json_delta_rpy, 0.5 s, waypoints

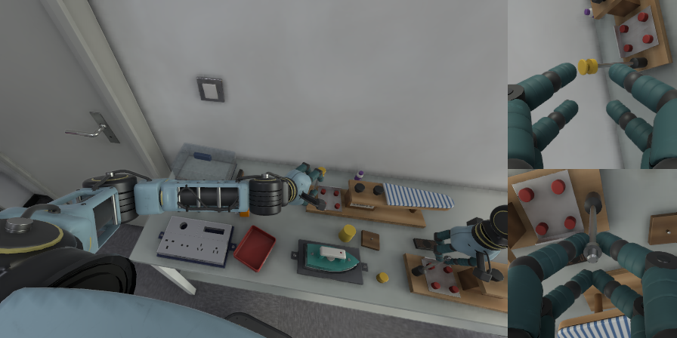R 499 -367 961, 7 -1 -100, 2 100 -1, 2, tips 18 -9 131, 19 10 131, -19 6 130, -19 -5 130. L 512 20 1055, 74 -36 -57, -59 7 -80, 25, tips 19 21 131, 19 -21 131, -19 -21 131, -19 21 131. Base. Head 23 52. Camera 124 28 1568, 57 24 -79, 39 -92 0

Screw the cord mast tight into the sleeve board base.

{"right": {"position": {"x": -12.9, "y": -17.0, "z": -0.1}, "rotation": {"roll": -0.4, "pitch": -0.5, "yaw": -71.8}, "grip": 0.00, "thumb": {"thumb_x": 0.3, "thumb_y": 12.1, "thumb_z": -5.5}, "index": {"index_x": 0.0, "index_y": -16.0, "index_z": -7.9}, "middle": {"middle_x": 0.0, "middle_y": -12.6, "middle_z": -6.4}, "ring": {"ring_x": 0.0, "ring_y": 12.6, "ring_z": -6.4}}, "left": {"position": {"x": 0.3, "y": 0.1, "z": 0.3}, "rotation": {"roll": -0.1, "pitch": 0.0, "yaw": 0.0}, "grip": 0.24, "thumb": {"thumb_x": 0.1, "thumb_y": 1.3, "thumb_z": 0.1}, "index": {"index_x": 0.0, "index_y": 0.1, "index_z": 0.1}, "middle": {"middle_x": 0.0, "middle_y": -0.9, "middle_z": -0.1}, "ring": {"ring_x": 0.0, "ring_y": 0.3, "ring_z": 0.4}}, "base": {"forward": -0.4, "left": 0.4, "turn_left": 0.0}}
